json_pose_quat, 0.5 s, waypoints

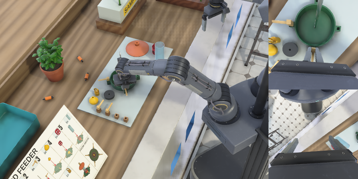R 377 7 1267, 0 0 -100, 0 100 0, 110. L 428 520 1041, 24 -8 -97, -34 -94 -1, 13. Base. Camera -742 1033 2536, 58 -28 -77, -50 -87 -6
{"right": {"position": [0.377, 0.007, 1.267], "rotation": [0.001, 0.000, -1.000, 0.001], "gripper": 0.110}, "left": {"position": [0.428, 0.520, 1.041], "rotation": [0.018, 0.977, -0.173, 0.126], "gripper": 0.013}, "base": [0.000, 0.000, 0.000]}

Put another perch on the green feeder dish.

{"right": {"position": [0.377, 0.007, 1.268], "rotation": [0.001, 0.000, -1.000, 0.000]}, "left": {"position": [0.429, 0.520, 1.045], "rotation": [0.022, 0.976, -0.173, 0.128], "gripper": 0.030}}
